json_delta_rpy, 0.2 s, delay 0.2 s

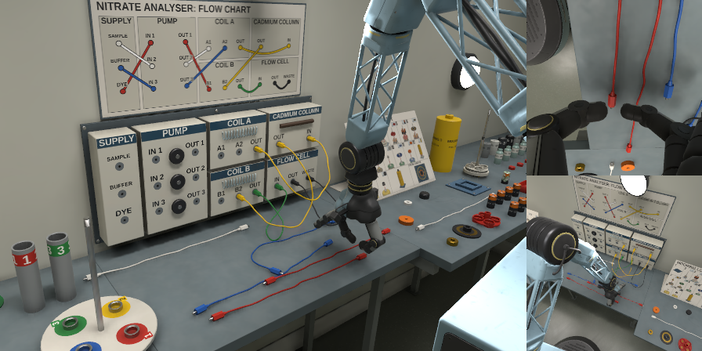R 573 -205 55, 3 -18 -98, 99 -11 6, 17, tips 0 -21 158, 30 125 157, 0 19 160, -30 124 157. Base. Camera 13 701 652, 67 -65 -37, -68 -73 3

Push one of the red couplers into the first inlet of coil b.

{"arm": {"position": {"x": -0.8, "y": 0.1, "z": -18.4}, "rotation": {"roll": 0.0, "pitch": 0.1, "yaw": -0.3}}}
